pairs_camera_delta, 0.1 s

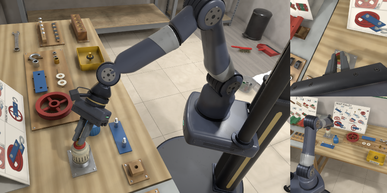R -204 132 747, -43 90 12, -83 -44 35, 12. Base. Camera 1543, 10 -73 -67

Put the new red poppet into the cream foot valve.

position x=-1 y=+3 z=+4 rotation rx=+0.0 ry=+0.0 rz=+0.0 grip=-11 | base forward=+0 left=+0 turn_left=+0.0
